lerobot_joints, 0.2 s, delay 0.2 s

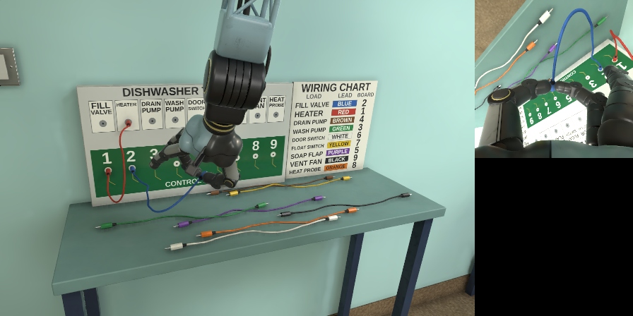R joints -37 48 -5 120 64 -26 -61, 669 242 164, 56 -17 -81, 75 51 41, 5, tips 0 -17 159, 30 99 174, 0 11 161, -30 99 174. Torso joints 705. Camera 118 626 450, 70 -62 -34, -66 -75 3
{"j1.pos": -36.5, "j2.pos": 47.6, "j3.pos": -5.0, "j4.pos": 120.2, "j5.pos": 64.1, "j6.pos": -25.7, "j7.pos": -61.0, "grip.pos": 3, "thumb_x.pos": 0.0, "thumb_y.pos": -16.8, "thumb_z.pos": 158.8, "index_x.pos": 30.3, "index_y.pos": 98.6, "index_z.pos": 173.8, "middle_x.pos": 0.0, "middle_y.pos": 11.1, "middle_z.pos": 161.0, "ring_x.pos": -30.3, "ring_y.pos": 98.8, "ring_z.pos": 174.4, "t1.pos": 705.4}

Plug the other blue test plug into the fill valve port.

{"j1.pos": -26.1, "j2.pos": 44.2, "j3.pos": 3.6, "j4.pos": 122.1, "j5.pos": 33.5, "j6.pos": -26.4, "j7.pos": -54.5, "grip.pos": 0, "thumb_x.pos": 0.0, "thumb_y.pos": 0.1, "thumb_z.pos": 147.8, "index_x.pos": 30.3, "index_y.pos": 96.9, "index_z.pos": 174.8, "middle_x.pos": 0.0, "middle_y.pos": -15.9, "middle_z.pos": 142.0, "ring_x.pos": -30.3, "ring_y.pos": 96.5, "ring_z.pos": 175.4, "t1.pos": 705.4}
